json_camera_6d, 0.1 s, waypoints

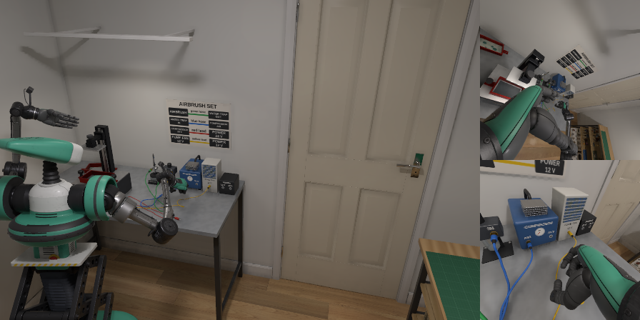R -353 177 2038, -23 64 73, 87 -19 45, 14, tips 17 27 106, 17 67 108, 6 44 74, -10 40 66, -21 39 60. L -825 -201 1726, 96 24 -15, -15 -2 -99, 96, tips 15 12 123, 21 -106 124, 4 -106 125, -13 -107 122, -28 -104 102. Base. Camera 1097, 0 -91 -42
{"right": {"position": [-0.353, 0.177, 2.038], "rotation": [-0.426, -0.746, 0.511, 0.874, -0.193, 0.447], "gripper": 0.014, "thumb": [0.017, 0.027, 0.106], "index": [0.017, 0.067, 0.108], "middle": [0.006, 0.044, 0.074], "ring": [-0.010, 0.040, 0.066], "little": [-0.021, 0.039, 0.060]}, "left": {"position": [-0.825, -0.201, 1.726], "rotation": [0.240, -0.971, -0.021, -0.153, -0.016, -0.988], "gripper": 0.096, "thumb": [0.015, 0.012, 0.123], "index": [0.021, -0.106, 0.124], "middle": [0.004, -0.106, 0.125], "ring": [-0.013, -0.107, 0.122], "little": [-0.028, -0.104, 0.102]}, "base": [0.000, 0.000, 0.000]}

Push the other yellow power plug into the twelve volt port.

{"right": {"position": [-0.386, 0.181, 2.026], "rotation": [-0.538, -0.729, 0.423, 0.784, -0.248, 0.570], "gripper": 0.014, "thumb": [0.017, 0.027, 0.106], "index": [0.017, 0.069, 0.108], "middle": [0.006, 0.044, 0.074], "ring": [-0.010, 0.040, 0.066], "little": [-0.021, 0.039, 0.060]}, "left": {"position": [-0.826, -0.201, 1.726], "rotation": [0.240, -0.971, -0.021, -0.152, -0.016, -0.988], "gripper": 0.096, "thumb": [0.015, 0.012, 0.123], "index": [0.021, -0.106, 0.124], "middle": [0.004, -0.106, 0.125], "ring": [-0.013, -0.107, 0.122], "little": [-0.028, -0.104, 0.102]}, "base": [0.000, 0.000, 0.000]}
